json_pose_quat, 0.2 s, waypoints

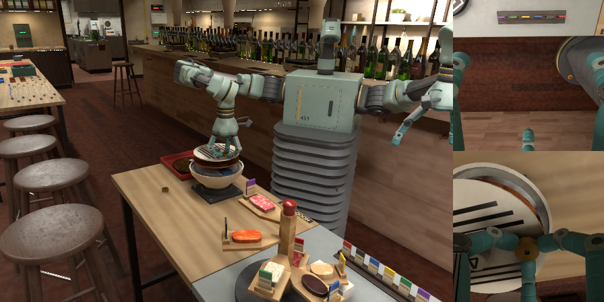R 409 -243 952, 0 0 -100, 95 31 0, 22, tips 0 -21 132, 16 10 131, -16 9 131. L 527 364 1141, 0 0 -100, 0 -100 0, 142, tips 0 82 147, 71 -41 147, -71 -41 147. Base. Camera 1375 259 1411, -82 -43 -37, -46 89 0
{"right": {"position": [0.409, -0.243, 0.952], "rotation": [0.002, -0.588, -0.809, 0.001], "gripper": 0.022, "thumb": [0.000, -0.021, 0.132], "index": [0.016, 0.010, 0.131], "middle": [-0.016, 0.009, 0.131]}, "left": {"position": [0.527, 0.364, 1.141], "rotation": [0.001, 1.000, 0.000, -0.001], "gripper": 0.142, "thumb": [0.000, 0.082, 0.147], "index": [0.071, -0.041, 0.147], "middle": [-0.071, -0.041, 0.147]}, "base": [0.000, 0.000, 0.000]}

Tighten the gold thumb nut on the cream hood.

{"right": {"rotation": [0.002, -0.673, -0.740, 0.001], "gripper": 0.007, "thumb": [0.000, -0.014, 0.129], "index": [0.010, 0.005, 0.128], "middle": [-0.009, 0.005, 0.127]}}
